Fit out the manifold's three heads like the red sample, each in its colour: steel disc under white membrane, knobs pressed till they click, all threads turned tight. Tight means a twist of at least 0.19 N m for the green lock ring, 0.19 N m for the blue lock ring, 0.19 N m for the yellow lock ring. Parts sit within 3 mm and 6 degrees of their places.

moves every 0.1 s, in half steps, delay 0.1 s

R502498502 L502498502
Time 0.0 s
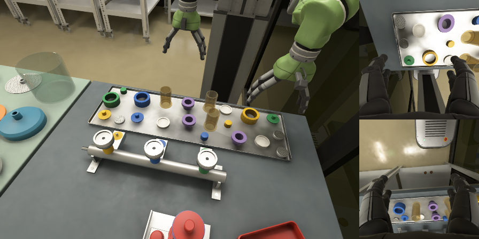C549 R509596421500600500597500474126t518426647i518574647m482574647r482426647e526558492 L576596355500600500403500526126t518574647i518426647m482426647r482574647e606549425

R502494502 L502492502
R502480502e500482498 L502480502e500482500
R500462502e500466498 L500464502e500466498
R500452502e500454498 L500452502e498456498
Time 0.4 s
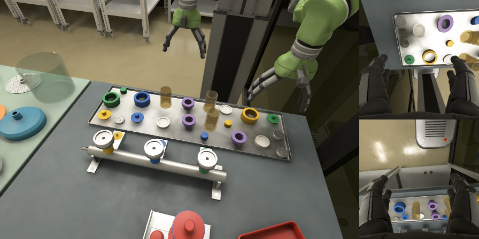C549 R509594421500600500597500474126t518426647i518574647m482574647r482426647e526557492 L577594355500600500403500526126t518574647i518426647m482426647r482574647e606548425

R502452502e500454498 L502452502e500454498
R502460502e500460500 L502460502e500458500
R500478502e500474500 L502476502e500472500
hold
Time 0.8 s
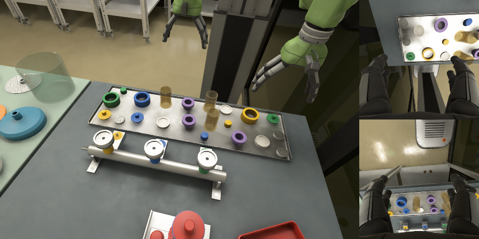C549 R509585421500600500597500474126t518426647i518574647m482574647r482426647e526548492 L577585355500600500403500526126t518574647i518426647m482426647r482574647e606538425

R502498500
R502498500
hold
Lt500499500i500501500m500501500r500499500
R498494498t500506500i500494500m500494500r500506500 L504496503500492500500t500494500i500506500m500506500r500494500
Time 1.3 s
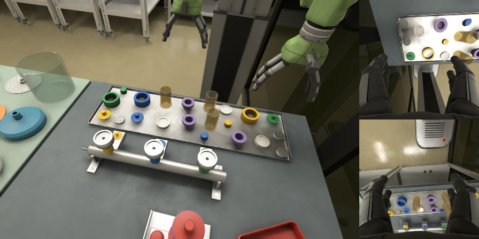C549 R509585421500600500597500474126t518426647i518574647m482574647r482426647e526546492 L577584355500600500403500526126t518574647i518426647m482426647r482574647e606537425

R495488487t500512500i500489500m500489500r500511500 L507494506500478500500t500488500i500512500m500512500r500488500
R488480467i500489500m500489500r500511500 L513490509500452500500t500488500i500512500m500512500r500488500
R482474447t500509499i500489499m500489499r500511499 L520486512500426500500t500491500i500511500m500511500r500489500
R477470432t500506500i500489500m500489500r500511500 L525484515500404500500t500494500i500511500m500511500r500489500
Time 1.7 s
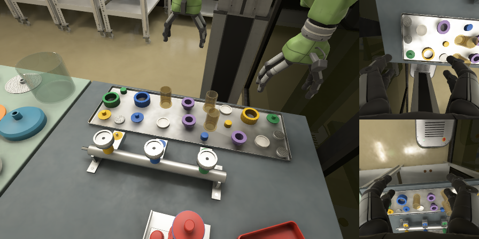C549 R508583418500600500597500474111t518437647i518564647m482564647r482436647e525545488 L578583356500600500400500509110t518563647i518437647m482437647r482563647e606538426

R473470425t500505500i500489500m500489500r500511500 L529484518500392500500t500495500i500511500m500511500r500489500
R473470425t500506500i500488500m500488500r500512500 L530482521500386500500t500495500i500511500m500511500r500489500e513502517
R474470429t500507500i500489500m500489500r500511500 L530480521500386500500t500494500i500511500m500511500r500489500
R481472443t500508500i500489500m500489500r500511500 L530478521500386498500t500492500i500511500m500511500r500489500
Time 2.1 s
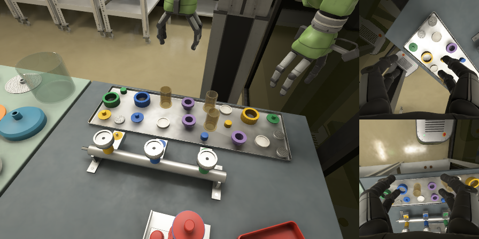C549 R503577402500600501597500474091t518444647i518551647m482551647r482449647e521540472 L583580359499600500421499439091t518556647i518449647m482449647r482551647e609540429

R487478463t500508500i500495500m500495500r500505500 L530482521502386498500t500492500i500510500m500510500r500490500
R493484482t500508500i500495500m500495500r500505500 L531480519502384500500t500491500i500505500m500505500r500495500
R497492495t500509500i500496500m500496500r500504500 L530482521500384500500t500491500i500503500m500503500r500497500
Rt500499500i500499500m500499500r500501500 L529482520500390500500t500496500i500501500m500501500r500499500
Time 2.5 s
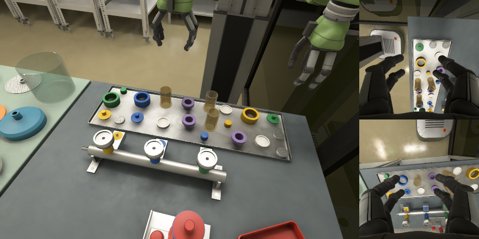C549 R500572393500600501597500474072t518454647i518542647m482542647r482458647e518536463 L590576363500600500492500400070t518546647i518461647m482461647r482539647e611541432

Rt500502500i500491499m500491499r500509499 L529484518502398498500i500508499m500508499r500492499
Rt500503500i500498500m500498500r500502500 L521486515502418500500t500498500i500501500m500501500r500499500
Ri500499500m500499500r500501500 L514490509500442500500t500497499i500503499m500503499r500497499
Rt500501500i500502500m500502500r500498500 L507494506500468500500t500496499i500497500m500497500r500503500
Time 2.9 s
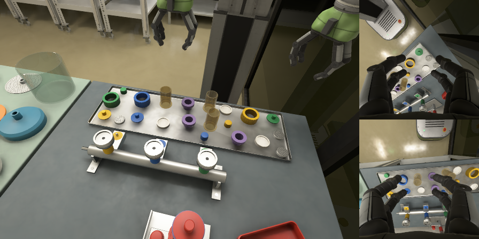C549 R499572393500600500597500474062t518457647i518536646m482536646r482464646e518536463 L595573367500600500560500420061t518542647i518465646m482465646r482535646e614538436

Rt500503500 L504496503t500498500
Rt500502500
hold
hold
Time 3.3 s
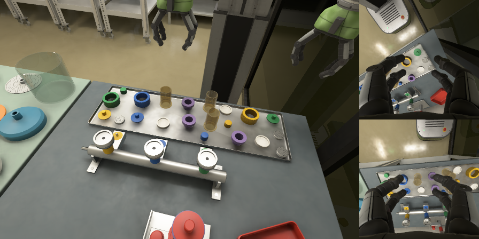C549 R499572393500600500597500474060t518461647i518538646m482538646r482462646e518536463 L596572367500600500571500430060t518538647i518462646m482462646r482538646e614538437

hold
hold
R501498504 L501498504
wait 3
B503497500
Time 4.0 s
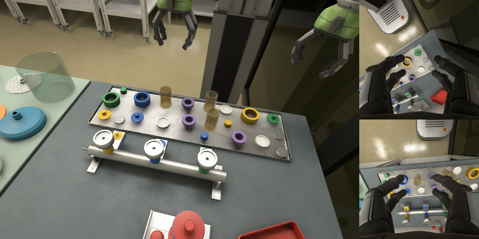C549 R500572393500600500597500474060t518462647i518538646m482538646r482462646e518536463 L596572367500600500571500429060t518538647i518462646m482462646r482538646e614538437

B509490499
L498498502 B519479499
B528469498
B535461498
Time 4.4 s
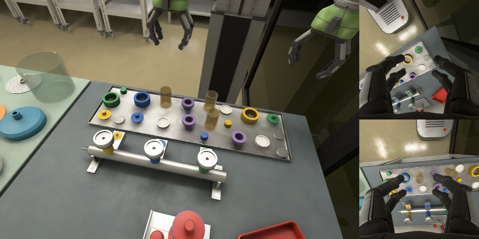C549 R495571391499600500597501474060t518462647i518538646m482538646r482462646e514536460 L591572365499600499571500429060t518538647i518462646m482462646r482538646e609538434

B540456497
B543453498
B544453498
B541455498
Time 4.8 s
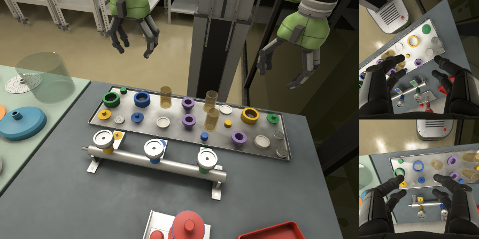C549 R469572379500600500596500473060t518462647i518538646m482538646r482462646e492536450 L565572352500600500570500429060t518538647i518462646m482462646r482538646e588537423

B536460497
B529467498
B522476499
B513486499
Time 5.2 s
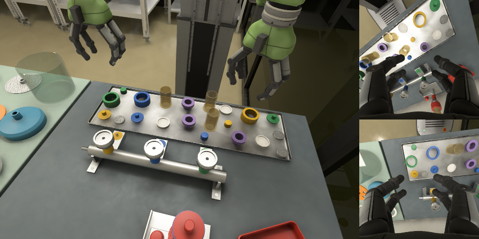C549 R449572369501600500596500473060t518462647i518538646m482538646r482462646e472536440 L545572342500600500570500428060t518538647i518462646m482462646r482538646e567537413

hold
hold
hold
hold
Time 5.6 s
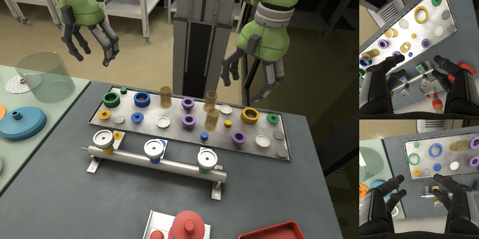C549 R447572369500600500596500473060t518462647i518538646m482538646r482462646e467536438 L543572341500600500570500428060t518538647i518462646m482462646r482538646e563537411

hold
hold
hold
hold
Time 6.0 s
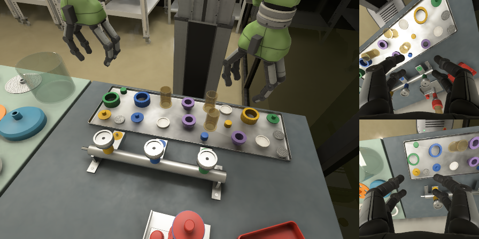C549 R447572368500600500596500473060t518462647i518538646m482538646r482462646e467536438 L543572341500600500570500428060t518538647i518462646m482462646r482538646e562537410

hold
hold
R506514499t500502500i500498500m500498500r500502500 L515512505500508500500t500498500i500502500m500502500r500498500
R506534493500498500500t500508500i500492500m500492500r500508500 L528526504500516500500t500495500i500505500m500505500r500495500
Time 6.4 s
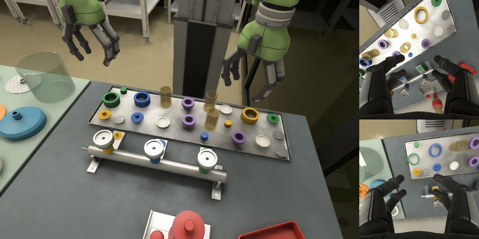C549 R447572369500600500596500473060t518462647i518538646m482538646r482462646e467536438 L543572341500600500569500428060t518538647i518462646m482462646r482538646e562537411

R509552486500496500500t500512500i500488500m500488500r500512500e502532492 L550540504500530500500t500495500e507512506
R514560480500494500500t500504499i500494499m500494499r500506499e501516496 L572546507500544500500t500495500i500505500m500505500r500495500e519524524
R517566477500492500500t500501500i500499500m500499500r500501500 L590554510500554500500t500495500i500505500m500505500r500495500
R519568475498492500500t500503500i500497500m500497500r500503500 L598556512498558500500t500497499
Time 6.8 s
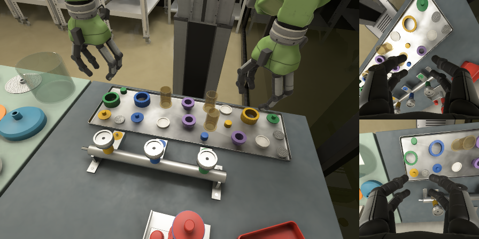C549 R449584365500600501597500476042t518470646i518529646m482529646r482471646e468541437 L555581342499600500549501413050t518533647i518467646m482467646r482533646e565541414

R521566476498494500500t500506499i500494499m500494499r500506499 L600558512498560500500t500493498i500510498m500510498r500490498
R519564475498494500500t500502500i500499500m500499500r500501500 L600558512500560500500t500498500i500502500m500502500r500498500
R517556479498494500500t500502500i500498500m500498500r500502500 L594556511500556498500t500495500i500507499m500507499r500493499
R511546484498494500500t500505499i500493499m500493499r500507499 L582554509498550498500t500502501i500497501m500497501r500503501
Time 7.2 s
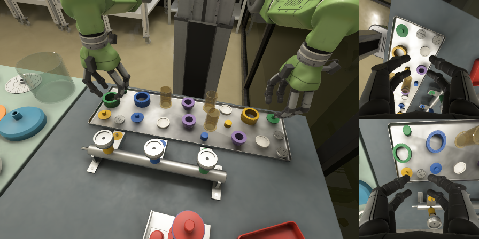C549 R453598359500600501598500481037t518474646i518526646m482526646r482474646e468547434 L576593344499600501508501400038t518527646i518474646m482474646r482526646e569546419

R506528491t500502500i500498500m500498500r500502500 L560544506498538498500i500497501m500497501r500503501
R503512496t500499501i500501501m500501501r500499501 L540534506498524498500
Rt500497501 L519522506498512498500
L505510503
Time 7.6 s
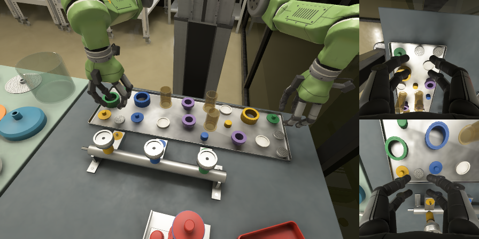C549 R455603357501600501599500483034t518475647i518525647m482525647r482475647e468550432 L588603345499600500483500401042t518529646i518471647m482471647r482529647e571549420

Ri500501500m500501500r500499500 L500502502500500500500
hold
hold
hold
hold
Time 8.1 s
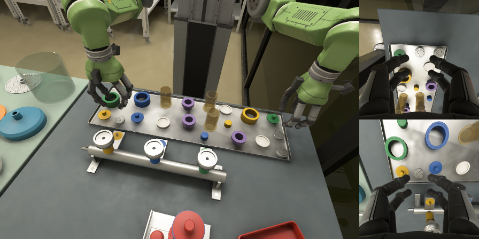C549 R455603357501600500599499483036t518474647i518526647m482526647r482474647e468550432 L588603345499600500483500401042t518529646i518471647m482471647r482529647e571549420

L500498502
hold
L498498502
hold
L500498502
hold
R500516502t500505500i500495500m500495500r500505500 L500516502t500495500i500505500m500505500r500495500
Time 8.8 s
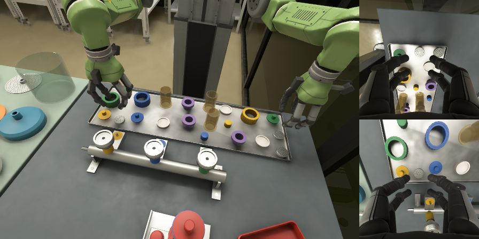C549 R455603357501600500599499483036t518474647i518526647m482526647r482474647e468550432 L587603345499600500483500401042t518529646i518471647m482471647r482529647e571549420

R500548502 L498546502
R498576502t500505500i500495500m500495500r500505500 L498574500t500495500i500505500m500505500r500495500
R498590502t500505500i500495500m500495500r500505500 L498588500t500495500i500505500m500505500r500495500
R500578502t500505500i500495500m500495500r500505500 L498576502t500495500i500505500m500505500r500495500
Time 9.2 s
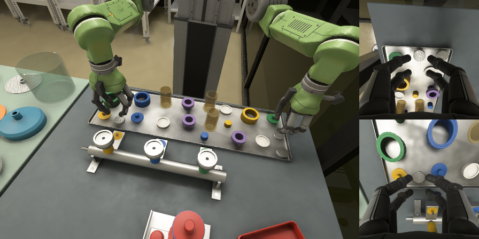C549 R454614357501600501599500483026t518479647i518521647m482521647r482479647e468554432 L587614345499600501483500401032t518524646i518476647m482476647r482524647e571552420

R500552502t500505500i500495500m500495500r500505500 L499550504t500495500i500505500m500505500r500495500
R500524502t500505500i500495500m500495500r500505500 L500524502t500495500i500506500m500506500r500494500
R499508504t500503500i500499500m500495500r500505500 Lt500495500i500505500m500505500r500495500
Rt500500499m500495500r500505500 L499502504t500501500i500500499m500506500r500495500
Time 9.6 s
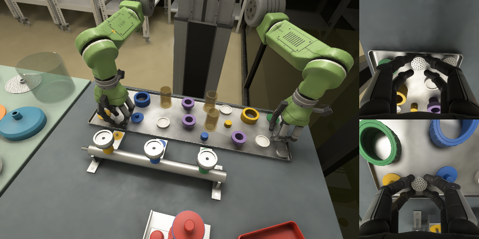C549 R455624357501600500598499483017t518484647i518517647m482516647r482484647e468557433 L587623345500600500483500401021t518518647i518481647m482482647r482518647e571556420

Rt500502499i500497499m500498499r500502499 Lm500506500r500494500
Rt500507498i500490497m500492497r500507497 Lt500499499i500502499m500502499r500498499
Rt500511496i500484494m500486494r500513494 Lt500492498i500510498m500507497r500493497
Rt500513495i500482493m500483493r500516493 Lt500488496i500516495m500512494r500488494
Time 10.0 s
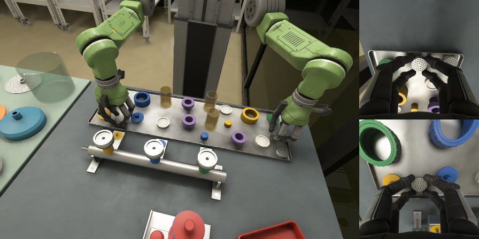C549 R455624357501600500598499483015t519485647i518516647m482514646r482487646e468557433 L587624345499600500483500401019t518517646i518482646m482486646r482514646e571556420

R500500502 Lt500489497i500515495m500513495r500487495
Ri500482493m500488495r500511496 Lt500491497i500513496m500510496r500491497
R499498504i500483493 L500498502t500490497i500515495
Lt499489496i500516494m500508497r500492497
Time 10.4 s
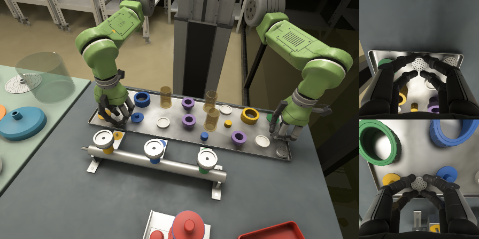C549 R454623357501600500599499483013t520486646i518515646m482510645r482491645e468557433 L587623345499600500483500401016t519516646i518484646m482491644r482509644e571556420

R500498502t499507497i500488495m500493497r500507497 L500498502i500517493m500508497
R502492502t499507498i500486495m500493497r500508497 L500498502t499495498i500509497m500502499r500497499
R502480502t499508497i500485494m500492496r500509496 L500496502t499497499i500507498m500501500r500499499
R500460498t499505498i500489496m500496498r500506498 L500490502
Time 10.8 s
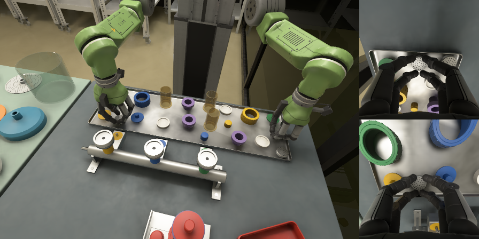C549 R455622357501600500599499483010t520488646i518515646m482507644r482492645e468557433 L587623345500600500483500401012t519513645i518485646m482492644r482509645e571556420

R500442490 L501478504t499496499i500508497m500502499r500497499
R501432476t499506497i500488495m500496498r500506497 L494464499500498500500t500495498i500509496m500504498r500495498
R502428460t499507497i500487495r500507497 L482452490500494500500i500510496
R503428445 L460446477500486500500
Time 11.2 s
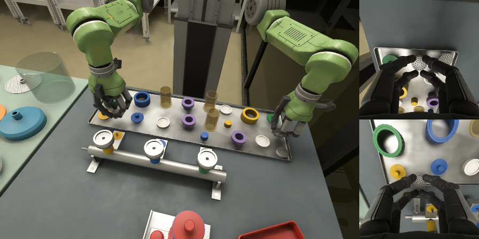C549 R455610353501600500599500483011t520488646i518515646m482506644r482492645e468554430 L586618344500600500484500401011t519513646i518486646m482492644r482510645e571555420

R503430437 L436444464500476500500
R504436433 L416448452500470500500
R504440433 L405450448500466500500m500504498r500493497
R503450435 L401452447500464500500t499493497i500512495m500506497r500492496
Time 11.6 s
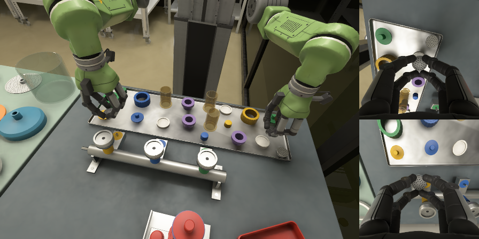C549 R456595338500600501599500483011t520488646i518515646m482506644r482492645e467543413 L569605335500600500505500400011t519513646i518486646m482493644r482510645e569552412

R505460436 L399452446500462502500t499492497i500514494m500507497r500490496
R505474438i500486494m500495497r500508496 L399454445500462502500t499492496m500508496r500489495
R504486442t499509496i500485493m500493497r500509495 L399458445500464502500
R501496453i500484493m500492496r500510495 L399464445500464502500
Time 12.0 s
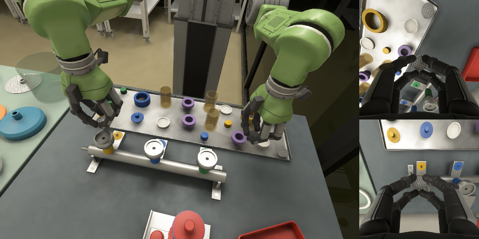C549 R457590326501600501599500483011t520488646i518515646m482506643r482492645e466537403 L551597324500600500529500404011t519513646i518486646m482493644r482509645e564548401

R503502468 L399468446498464502500
R501506484 L403472447498464502500
R500508498 L408478452498466502500
R499506504 L426484462500472502500
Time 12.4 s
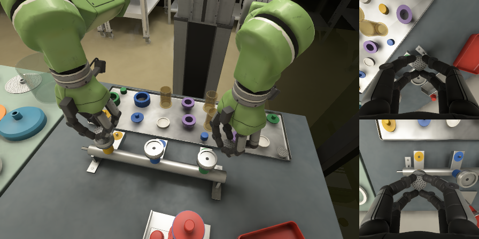C549 R457591319501600501599500483011t520488646i518515646m482506643r482492644e466533396 L530592312500600500552500415011t520513645i518486646m482494643r482509645e555543387

L450490473500482502500
L474498487498490502500
L491504496
L500504500
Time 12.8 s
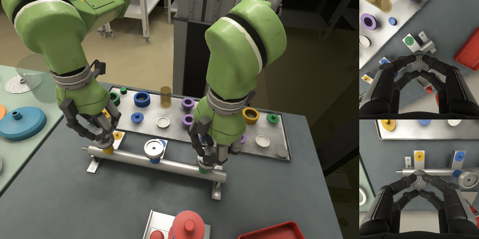C549 R457591319501600500599499483011t520488646i518515646m482506643r482492644e466533396 L520591306500600500562500422011t520513645i518486646m482494643r482509645e548539379

L504502503
hold
L501500504500500500500
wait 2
R502498500 L498498502
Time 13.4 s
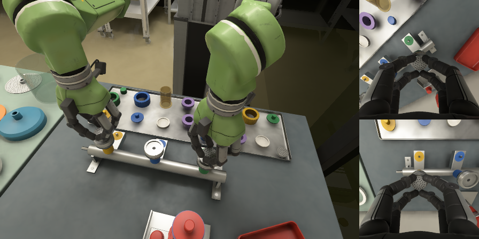C549 R457591319501600500599499483011t520488646i518515646m482506643r482492644e466533396 L521591307500600500562500422011t520513645i518486646m482494643r482509645e548539379

R502500498 L496500501
R502508500 L498506502
R500514502 L500512502e498496498
R500514502 L500514502
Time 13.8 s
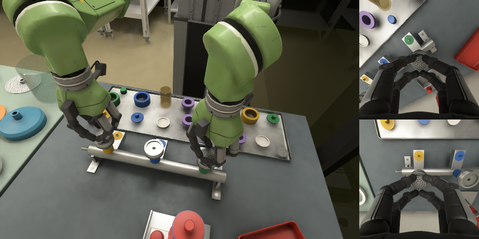C549 R457592319501600500599500483011t520488646i518515646m482506643r482492644e466533396 L520592306500600500562500422011t520513645i518486646m482494643r482509645e548539378

R500510502 L501510504
L501506504
R501502504
hold
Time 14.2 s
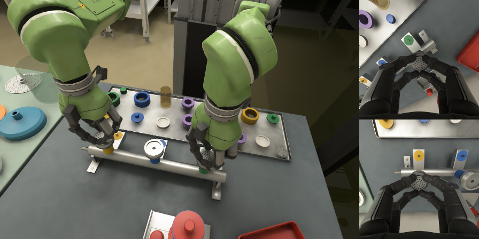C549 R457594319501600500599500483011t520488646i518515646m482506643r482492644e466534396 L520594306500600500562500422011t520513645i518486646m482494643r482509644e548539379

hold
Rt499507497i500487494m500496498r500507496 Lt499494498i500512495m500504499r500493497
Rt499495499i500500498m500508501r500494500 Lt499505500i500499498m500491502r500506500
Rt499483501i500514500m500523503r500480502 Lt499517501i500485500m500477503r500520502
Rt499478501i500519501m500528504r500475503 Lt499521501i500480500m500472503r500525502
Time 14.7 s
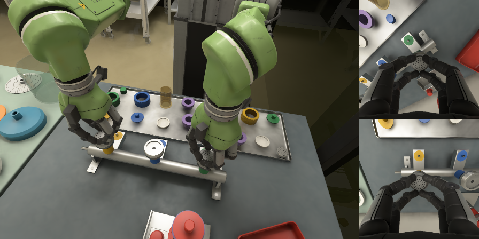C549 R457595319501600500599499483012t520487645i518515645m482508643r482490644e466534396 L520595306500600500562500422013t519514645i518486645m482491644r482511644e548539379

R500496502t499481501i500519501r500478502 Lt499517501i500481502m500479502
R499494504r500488501 L501494504i500489501
R501484504t500497500i500505500 L501484504i500496500
R503476507i500501500r500499500 L501476504i500499500
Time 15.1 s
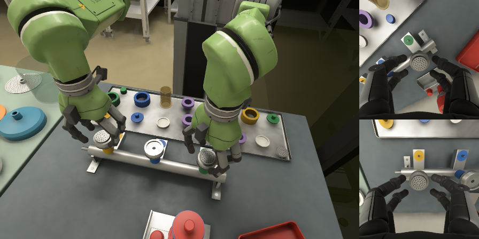C549 R457594319501600500599499483053t518465646i518534646m482533647r482467647e466534396 L520594306500600500562500422052t518534646i518466647m482467646r482533646e548539379

R508476510t500501500 L511476508
R516482520 L525482517
R534492535500498502500 L551492531500498500500
R547500550500496502500 L572502546500496500500t500499500
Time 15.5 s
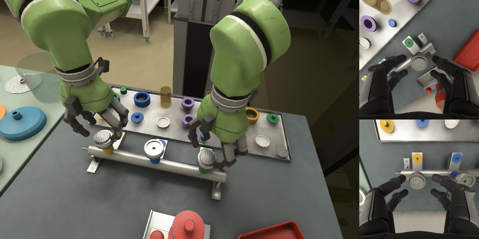C549 R460590322500600500599500483053t519466646i518534646m482534647r482466647e468535400 L525590309500600499563500422053t518534646i518466647m482466646r482534646e551540382

R559510561500496500500 L589508555500494500500
R562514566500496500500 L594514558500494498500
R564520566502496500500 L594520558502494498500
R562524566502494498500 L595524556502494498500
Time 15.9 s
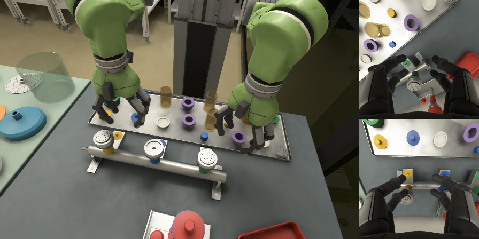C549 R471593334500600499599500486053t519466646i518534646m482534647r482466647e472541409 L541592319500600499566500424052t518534646i518466647m482466646r482534646e558545392

R562526564502494498500e521524555 L595526556502494500500
R560526563e519522557 L593528556500494500500
R559524561500496500500 L589526553500494498500
R553526558 L579526551500494498500
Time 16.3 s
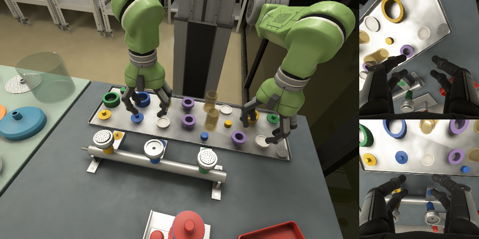C549 R484598347500600500599500489053t519466646i518534646m482534647r482466647e476547421 L561598331499600499569500427052t518534646i518466647m482466646r482534646e566550405

R538520543500496498500 L560520537500496498500
R523518527 L536518524
R510514512 L516512511
L504508503
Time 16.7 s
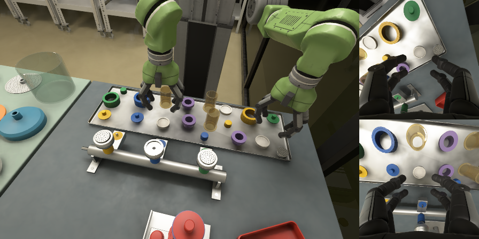C549 R492602355500600500600500491053t519466646i518534646m482534647r482466647e478551429 L572602338499600499571500429052t518534646i518466647m482466646r482534646e569553414

R498502500
L498500502500498500500
R499500504
hold
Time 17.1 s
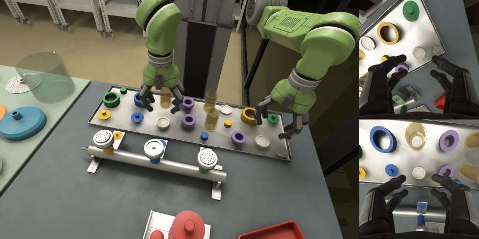C549 R492603354500600500600500491053t519466646i518534646m482534647r482466647e478552430 L572603337500600500571500430052t518534646i518466647m482466646r482534646e569553414

hold
hold
R498498502 L500498502
hold
R498498502
